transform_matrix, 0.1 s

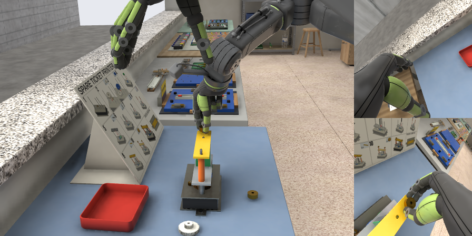R 495 -346 153, -1 0 -100, 27 -96 0, 17, tips 17 30 124, 24 62 125, 6 61 124, -10 40 60, -21 40 54. L 551 66 410, 0 0 -100, -100 0 0, 96, tips 15 12 123, 21 -106 124, 4 -106 125, -13 -107 122, -28 -104 102. Base. Camera 503 619 513, 6 -94 -33, -100 -5 -3
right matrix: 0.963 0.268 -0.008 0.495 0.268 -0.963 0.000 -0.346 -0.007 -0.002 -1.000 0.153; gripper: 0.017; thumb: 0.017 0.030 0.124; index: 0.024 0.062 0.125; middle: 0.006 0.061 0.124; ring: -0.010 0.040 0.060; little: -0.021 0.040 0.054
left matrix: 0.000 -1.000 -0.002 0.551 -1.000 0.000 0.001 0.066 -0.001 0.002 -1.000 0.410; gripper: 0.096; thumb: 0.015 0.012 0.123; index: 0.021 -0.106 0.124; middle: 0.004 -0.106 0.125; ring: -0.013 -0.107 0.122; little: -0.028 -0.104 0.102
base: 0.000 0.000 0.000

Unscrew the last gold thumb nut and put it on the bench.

right matrix: 0.728 0.685 -0.005 0.496 0.685 -0.728 0.001 -0.347 -0.003 -0.004 -1.000 0.153; gripper: 0.002; thumb: 0.016 0.048 0.118; index: 0.022 0.051 0.121; middle: 0.005 0.053 0.121; ring: -0.010 0.041 0.057; little: -0.021 0.041 0.053
left matrix: 0.000 -1.000 -0.003 0.551 -1.000 0.000 0.001 0.066 -0.001 0.003 -1.000 0.410
